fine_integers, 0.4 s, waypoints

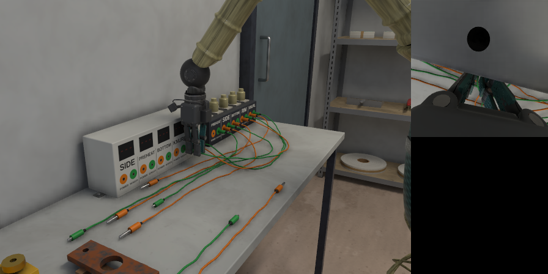R 738 -170 56, 2 -1 -100, -28 -96 1, 11. Camera 423 799 433, 26 -91 -32, -96 -28 -1
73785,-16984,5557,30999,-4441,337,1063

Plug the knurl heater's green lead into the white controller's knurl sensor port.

74792,-17335,5534,30995,-4442,350,35
